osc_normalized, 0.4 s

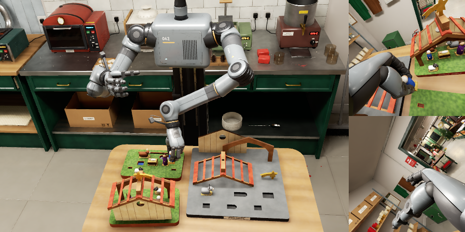R 615 -105 603, 12 98 17, 98 -15 13, 96, tips 17 -13 122, 29 106 123, 6 107 125, -18 107 121. L 549 5 150, 10 -15 -98, -83 -56 0, 15, tips 16 -26 124, 24 -57 125, 6 -57 125, -14 -43 56. Base. Camera 1660 284 1251, -78 -18 -60, -17 98 -7

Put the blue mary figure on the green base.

[0.000, 0.000, 0.000, 0.000, 0.000, 0.000, -1.00, 0.000, 0.000, 0.000, 0.000, 0.000, 0.000, 0.000, 0.000, 0.000, 0.000, 0.000, 0.000, -0.185, -0.528, -0.099, 0.000, 0.000, 0.000, 1.00, 0.000, 0.000, 0.000, 0.000, 0.000, 0.000, 0.000, 0.000, 0.000, 0.000, 0.000, 0.000, 0.000, 0.000, 0.000]
